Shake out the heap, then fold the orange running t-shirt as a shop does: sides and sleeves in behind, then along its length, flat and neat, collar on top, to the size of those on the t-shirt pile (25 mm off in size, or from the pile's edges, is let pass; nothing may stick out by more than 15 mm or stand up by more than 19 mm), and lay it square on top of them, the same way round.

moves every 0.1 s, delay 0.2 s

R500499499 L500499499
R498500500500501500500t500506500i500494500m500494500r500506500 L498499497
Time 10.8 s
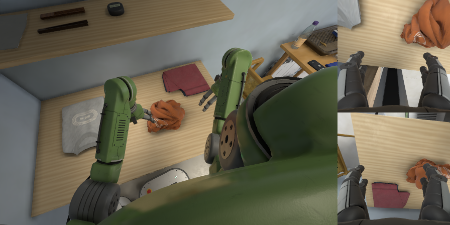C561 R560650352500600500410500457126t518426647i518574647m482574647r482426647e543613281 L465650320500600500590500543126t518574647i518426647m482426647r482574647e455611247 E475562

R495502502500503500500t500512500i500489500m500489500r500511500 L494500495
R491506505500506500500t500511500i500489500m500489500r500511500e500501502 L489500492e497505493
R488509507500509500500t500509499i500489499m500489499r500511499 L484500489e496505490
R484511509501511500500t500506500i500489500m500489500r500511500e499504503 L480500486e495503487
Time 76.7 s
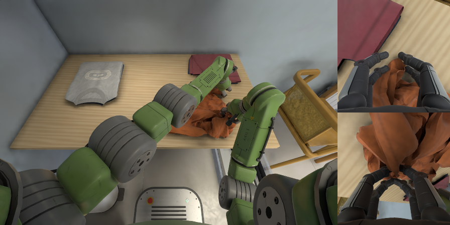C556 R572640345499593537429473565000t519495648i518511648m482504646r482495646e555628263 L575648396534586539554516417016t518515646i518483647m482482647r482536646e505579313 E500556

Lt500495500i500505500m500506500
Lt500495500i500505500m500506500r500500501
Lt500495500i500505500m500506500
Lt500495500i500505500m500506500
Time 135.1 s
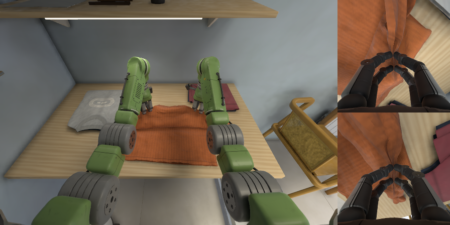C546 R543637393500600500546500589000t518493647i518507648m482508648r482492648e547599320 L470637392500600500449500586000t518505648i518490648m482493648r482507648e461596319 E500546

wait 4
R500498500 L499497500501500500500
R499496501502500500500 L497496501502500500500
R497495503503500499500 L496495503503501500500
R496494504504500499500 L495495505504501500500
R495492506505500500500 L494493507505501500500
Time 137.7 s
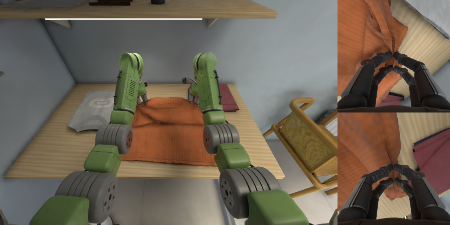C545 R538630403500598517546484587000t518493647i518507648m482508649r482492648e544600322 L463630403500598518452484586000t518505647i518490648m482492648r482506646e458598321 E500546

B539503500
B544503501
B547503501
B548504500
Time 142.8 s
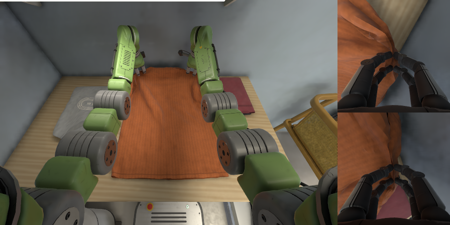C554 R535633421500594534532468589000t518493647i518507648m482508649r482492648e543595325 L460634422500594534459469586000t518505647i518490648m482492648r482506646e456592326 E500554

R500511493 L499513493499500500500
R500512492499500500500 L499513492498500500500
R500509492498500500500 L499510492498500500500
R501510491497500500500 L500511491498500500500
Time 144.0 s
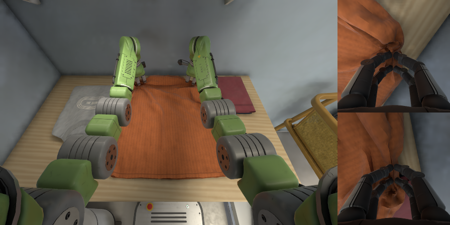C554 R534644414500597525534476591000t518493647i518507648m482508649r482492648e543600323 L460645415500597524459478588000t518505647i518490648m482492648r482506646e456598324 E500554

L500499498
hold
hold
hold
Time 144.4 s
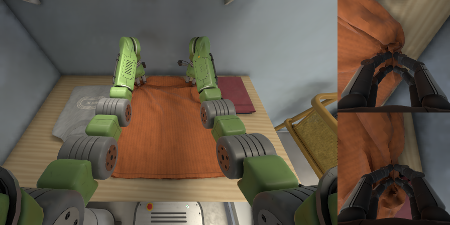C554 R534644414500597524534477591000t518493647i518507648m482508649r482492648e543600323 L460645415500597524459478588000t518505647i518490648m482492648r482506646e456598323 E500554

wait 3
Rt500535475i500452458m500450457r500549459 Lt500465474i500549460m500548459r500456463
Rt500521486i500467476m500466476r500533477 Lt500480486i500534477m500533477r500471480
Rt500497497i500498494m500497494r500503494 Lt500505497i500504494m500503494r500500496
Rt500483499i500517498m500516498r500484498 Lt500519499i500485498m500484498r500519500
Rt500481500i500521499m500519498r500481499 Lt500521500i500481499m500482498r500522501
Rt500483501i500521501m500520500r500479501 Lt500518502i500481502m500481501r500521503
Rt500494501i500509501m500509501r500491501 Lt500506501i500492501m500491501r500508501
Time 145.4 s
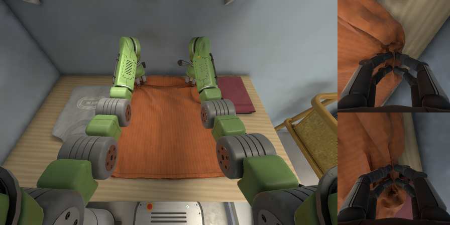C554 R534644414500597524534477591013t518484646i518513645m482514646r482486645e543600323 L460645415500597524459478588014t518516646i518486645m482486645r482513645e456598323 E500554

Rt500500501i500502501m500501501r500498501 Lm500498501
Lt500498500i500501500r500498500
Ri500499500r500502500 Lt500496499i500504499m500504499r500496499
Ri500499500r500501500 Lt500491497i500512497m500512497r500488497
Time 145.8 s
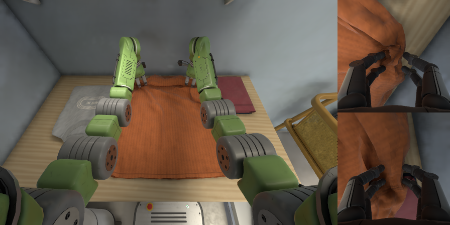C554 R534644414500597524534477591037t518474647i518527647m482527647r482473647e543600323 L460645415500597524459478588037t518527647i518473646m482473647r482527647e456598323 E500554

Lt500488496i500516495m500517495r500483495
Lt500493498i500510498m500510497r500490497
Lt500498500i500502500m500503500r500497500
Lt500501502i500498502m500497502r500503502
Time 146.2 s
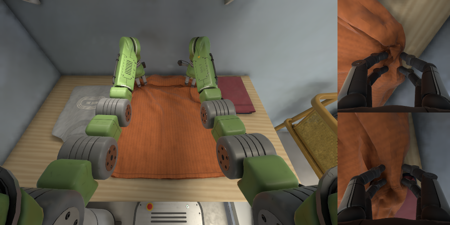C554 R534644414500597524534477591036t518474647i518526647m482526647r482474647e543600323 L460645415500597524459478588015t518517644i518486643m482486643r482514643e456598323 E500554

Li500497502m500496502
Li500497502m500497502r500503502
hold
R500496498 L500496498
R500490497 L500490497500501500500t500501501
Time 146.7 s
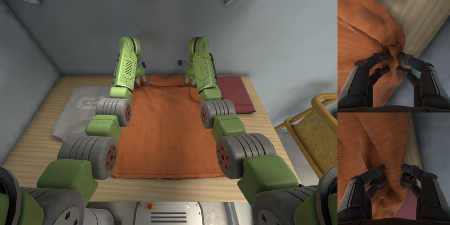C554 R534644414500597524534477591035t518474647i518526647m482526647r482474647e543600323 L460645415500597524459478588017t518517645i518484645m482483646r482516645e456598323 E500554

R501483496500498500500 L500482495i500499501
R502475494500497499500 L500474494500502500500t500504501i500496501m500496501r500504501
R502471492500495499500 L499470492t500508501i500491501m500491501r500509501
R502470491500494499500 L498469491500502501500
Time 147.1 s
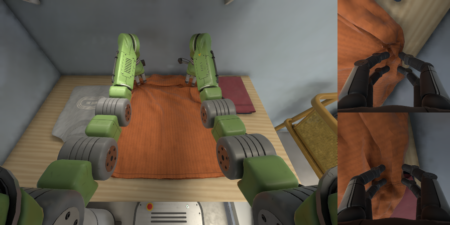C554 R535638413500597524531477592035t518474647i518526647m482526647r482474647e543599323 L460638414500597524460478589020t518518646i518482646m482483646r482517646e456597323 E500554

R504474490500491498500 L497472490500503501500t500505500
R505478489500487496500 L496477490499504501500i500498500
R507482488499485495500 L494481489499505502500
R510483488499484495500 L492482489500505502500
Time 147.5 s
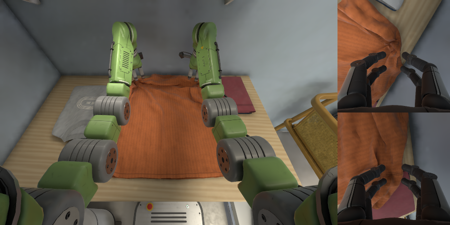C554 R536627409500597525518476595035t518474647i518526647m482526647r482474647e543597323 L458627410500597524464477591035t518526647i518475647m482475647r482525647e455595323 E500554

R512483488499483496500 L489483488500505502500
R514483487499483496500 L487484487499505502500
R517484486499483495500 L485485487499505502500
R520486486499484495500 L483485487499505502500
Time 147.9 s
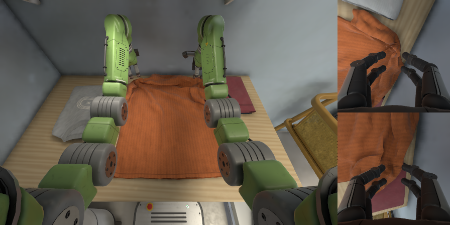C554 R541620404500597524493476597035t518474647i518526647m482526647r482474647e546596322 L454620406499597524472476593035t518526647i518475647m482474647r482525647e454594321 E500554

R521487486499484495500 L480486486499505502500
R524487486499483495500 L478487486500505502500
R526488485499483495500 L476488485500504502500
R528489484499483495500 L474489485500504502500
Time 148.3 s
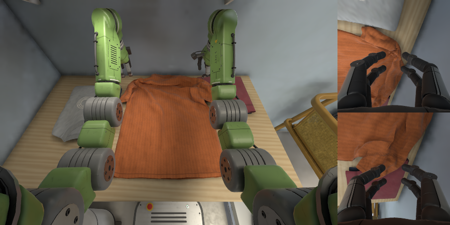C554 R550614399501597524468478592035t518474647i518526647m482526647r482474647e550594319 L446614401498597524480476595035t518526647i518475647m482474647r482525647e450592319 E500554

R530490484500483495500 L471490484499505502500
R533490483500483495500 L470491484499505501500
R534491483499484495500 L468491484499505502500
R536493482499484495500 L466493483500505502500
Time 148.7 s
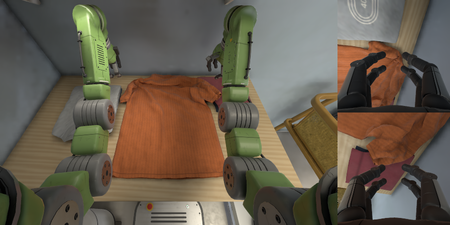C554 R563610393502597524444481581035t518474647i518526647m482526647r482474647e556592313 L434610395498597524487476596035t518526647i518475647m482474647r482525647e444590315 E500554

R538494482499483495500 L464494482500505502500
R540495481499483495500 L462495482500504502500
R540496481499484496500 L462496483499504502500
R537497483499486496500 L465497484499504502500
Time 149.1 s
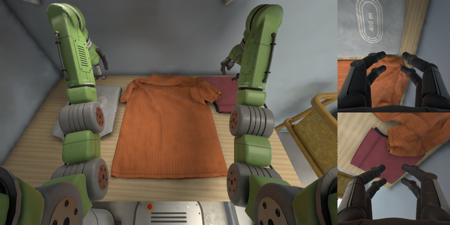C554 R579608386503597524425486565035t518474647i518526647m482526647r482474647e564590308 L418608388497597524494476597035t518526647i518475647m482474647r482525647e437589310 E500554

R531498486500489496500 L470498487500504501500
R524499489500492497500 L477499490500502501500
R516500493500494498500 L485499493500501501500
R507499496 L494499496
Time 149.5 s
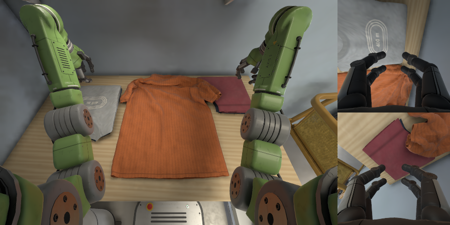C554 R592607380504597524415491551035t518474647i518526647m482526647r482474647e570589304 L406607383496597524500476597035t518526647i518475647m482474647r482525647e430588307 E500554

Re498482492 Le502488494
Re497482493
hold
hold
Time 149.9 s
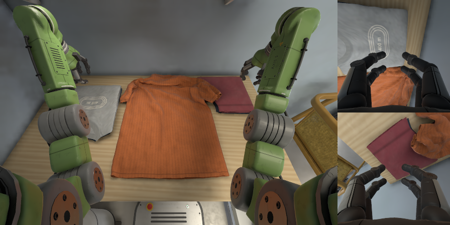C554 R594607379504597524413491549035t518474647i518526647m482526647r482474647e571588303 L404607382496597524500476597035t518526647i518475647m482474647r482525647e430585304 E500554

B497500500
B487499500
R500499498 B472498500
B458498500
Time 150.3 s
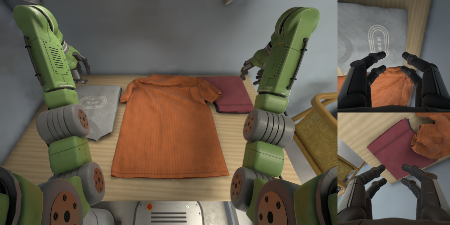C554 R594608379504597524413492549035t518474647i518526647m482526647r482474647e571588301 L404608381496597523500477597035t518526647i518475647m482474647r482525647e431585303 E500554

B447497499
B441497499
B440497499
B446497500
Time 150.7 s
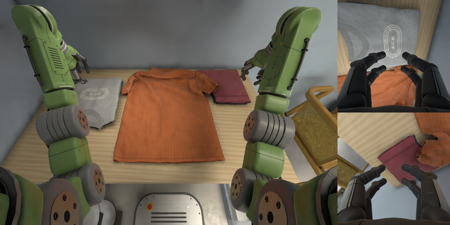C554 R594607379504597524413491549035t518474647i518526647m482526647r482474647e571588302 L404607381496597524500476597035t518526647i518475647m482474647r482525647e431585304 E500554

B454497500
B467498500
B482499499
hold
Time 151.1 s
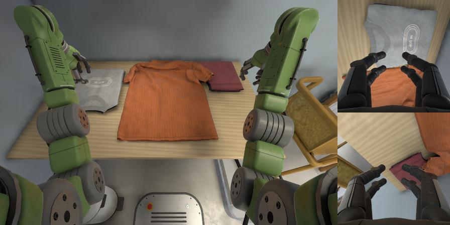C554 R594607380504597524413491549035t518474647i518526647m482526647r482474647e570589305 L404607383496597524500476597035t518526647i518475647m482474647r482525647e430585306 E500554

hold
hold
hold
hold
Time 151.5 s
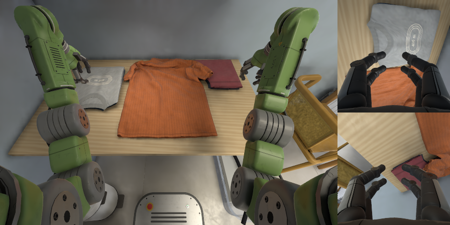C554 R594608379504597524413491549035t518474647i518526647m482526647r482474647e571589303 L404608382496597523500477597035t518526647i518475647m482474647r482525647e431585304 E500554

hold
hold
hold
hold
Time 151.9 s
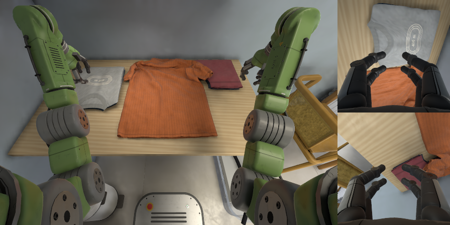C554 R594607379504597524413491549035t518474647i518526647m482526647r482474647e571589304 L404607382496597524500476597035t518526647i518475647m482474647r482525647e430585305 E500554

hold
hold
R500495498e500497501 L500495498e500496501
R500489498e500490502 L500489498e500490501
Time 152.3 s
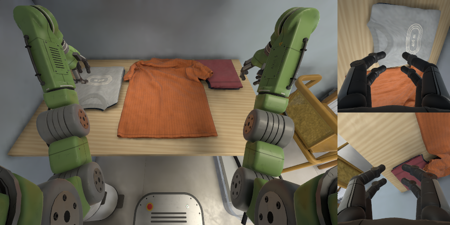C554 R594607379504597524413491549035t518474647i518526647m482526647r482474647e571588303 L404607382496597524500476597035t518526647i518475647m482474647r482525647e431585304 E500554

R500482499e500483502 L500481499e500483502
R500476499e500477502 L500476499e500478502
R500471499e500473502 L500471499e500473502
R500472498e500474502 L500472498e500474502
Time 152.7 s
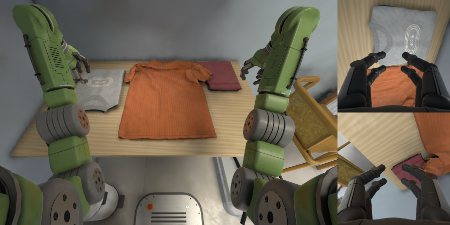C554 R594606379504597524413491549035t518474647i518526647m482526647r482474647e571588303 L404606382496597524500476597035t518526647i518475647m482474647r482525647e430584304 E500554

R500477498e500478502 L500476498e500477502
R500480499e500480502 L500479499e500479501
R500479499e500480502 L501479499e500479502
R500479499e500480501 L501479499e500480502
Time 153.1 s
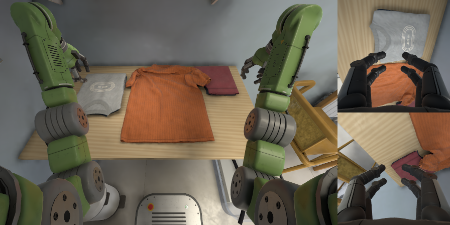C554 R594605379504597524413491549035t518474647i518526647m482526647r482474647e571587303 L404605382496597524500476597035t518526647i518475647m482474647r482525647e430583305 E500554

R500479498e500480501 L500479499e500480502
R500479498e500480501 L500479499e500480501
R500480499e500480502 L500480498e500480501
R500480499e500481502 L500481498e500481501
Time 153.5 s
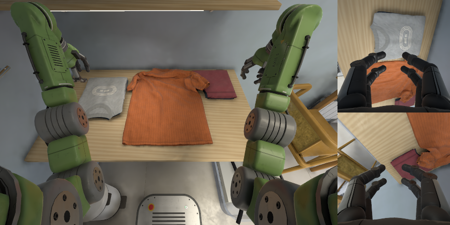C554 R594605379504597524413491549035t518474647i518526647m482526647r482474647e571587303 L404605382496597524500476597035t518526647i518475647m482474647r482525647e430583305 E500554

R500484499e500484502 L500484499e500484501
R500490499e499490501 L500490499e501490501
Re500496501 Le501496501
Re500499501 Le500499501
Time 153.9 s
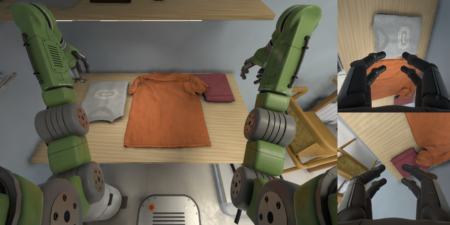C554 R594606379504597524413491549035t518474647i518526647m482526647r482474647e571587303 L404606382496597524500476597035t518526647i518475647m482474647r482525647e430584304 E500554

hold
R500499498
hold
R498499498t500499500i500501500m500502500r500499500 L502499498500499500500t500501500i500498500m500499500r500502500
R495500498500499500500 L506500497500496499500
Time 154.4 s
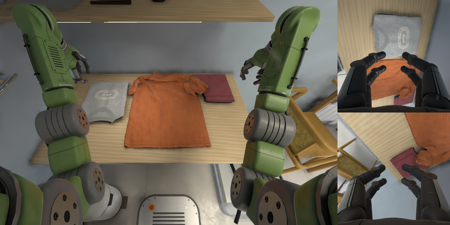C554 R594607379504597524413491549035t518474647i518526647m482526647r482474647e570588303 L404606382496597524500476597035t518526647i518475647m482474647r482525647e431584304 E500554

R490502497499497500500m500501500 L510502496499493498500
R486504495498496500500i500501500r500499500e492497496 L514505495499490498500e509501497
R482507494498496500500 L519507493499487498500e511502495
R480509492498495500500 L521509490498484497500
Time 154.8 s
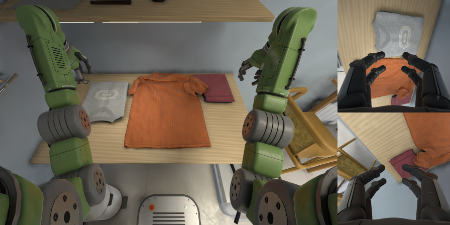C554 R590609378503597523412492546037t518473647i518527647m482527647r482473647e568588301 L408608381496597522491477597038t518527647i518473647m482473647r482527647e433585303 E500554

R479512490497494500500 L522512488498483496500
R479512490497494500500 L522512488498483496500
R480514489497494500500 L522515488498483496500
R480515488497494499500 L520515487498483496500
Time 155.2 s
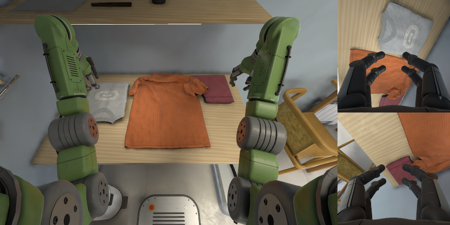C554 R582614375502598520408494539038t518473647i518527647m482527647r482473647e564592298 L417614377495598519466480592038t518527647i518473647m482473647r482527647e438591300 E500554

R482517486497494499500 L519517485497483496500
R483518485497494500500 L518518484497482497500
R484519485497494500500 L518520483498483497500
R484520485497494500500 L517520483498483496500
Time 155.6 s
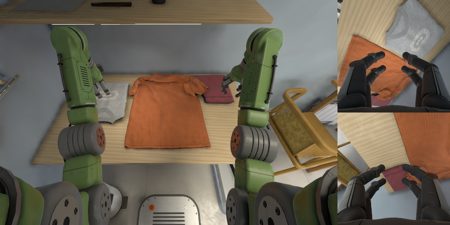C554 R574622370501599516405496531038t518473647i518527647m482527647r482473647e560596293 L425622371496599515443486581038t518527647i518473647m482473647r482527647e442597295 E500554

R485520484497494500500e493509486 L516520483498483496500
R486522484497494500500 L515521482498483496500
R487522484497494500500 L514522481498483496500
R488522483497494500500 L513523480497483496500
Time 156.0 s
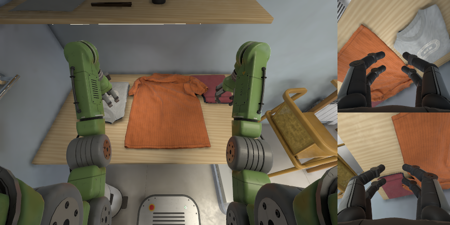C554 R567631364501599512403498523038t518473647i518527647m482527647r482473647e557601287 L432631364498599512424491564038t518527647i518473647m482473647r482527647e445604289 E500554

R489523482497494500500 L512524479497483497500
R490526481497494500500 L512526479497483498500
R490528480497494500500 L511528477497483499500
R491530477497494500500 L511530475497483499500
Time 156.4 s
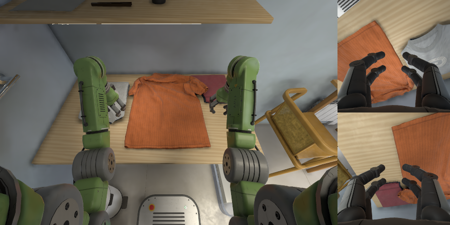C554 R562641356500600508401499514038t518473647i518527647m482527647r482473647e555607280 L438641356499600508410496543038t518527647i518473647m482473647r482527647e448612282 E500554

R492533475497495500500 L511533474497483499500
R493535473497495500500 L510535473497483499500
R495534474497495500500 L508534473497484499500
R496531476498495500500e498512477 L507531475497486499500
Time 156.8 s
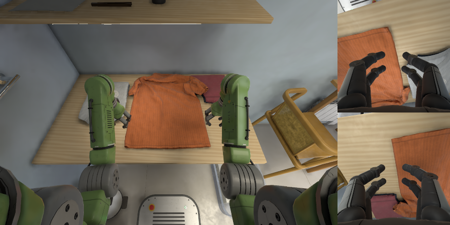C554 R559655346500600503400500506038t518473647i518527647m482527647r482473647e553615271 L442655345499600504402498519038t518527647i518473647m482473647r482527647e450623272 E500554

R497526480498496500500 L506526479498489499500
R498520484498497500500 L504519485498492499500
R499511490 L502512491499495500500
R499505496
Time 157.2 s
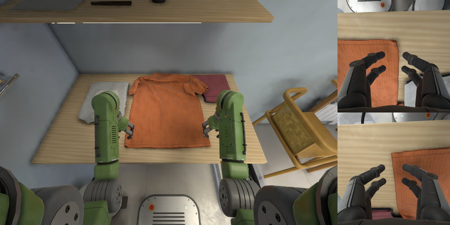C554 R558665338500600500400500500038t518473647i518527647m482527647r482473647e552619263 L445665336500600501400500502038t518527647i518473647m482473647r482527647e451631265 E500554

L500501498500499500500
L500499499
hold
R500500498 L500500499
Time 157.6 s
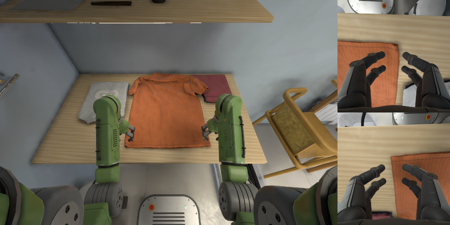C554 R557667337500600500400500500038t518473647i518527647m482527647r482473647e552620262 L445667335500600500400500499038t518527647i518473647m482473647r482527647e451632263 E500554

R500502498 L500502499
R500505499 L500504499
R500507500 L500507499
R500509500 L499509499e500502499
R499510500 L499510499e500501498
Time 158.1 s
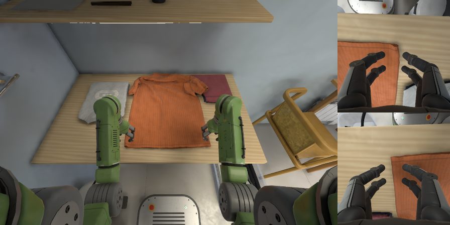C554 R557668337500600500400500500038t518473647i518527647m482527647r482473647e552621262 L445668335500600500400500499038t518527647i518473647m482473647r482527647e451634263 E500554

R499511499 L499511499e500501497
R499511499 L499512499
R500511499 L499511499500500499500
R500512499 L500511499
